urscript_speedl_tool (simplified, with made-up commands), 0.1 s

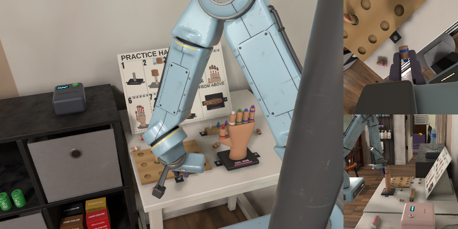R 3 544 596, 15 91 38, 97 -6 -24, 15. Base. Camera 608, -2 51 86, 100 3 0

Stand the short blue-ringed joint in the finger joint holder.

speedl(in_tool([0.074, 0.022, -0.080, -0.07, -0.53, -0.30]), a=5)
rq_move(235)
set_base([0.000, 0.000, 0.00])
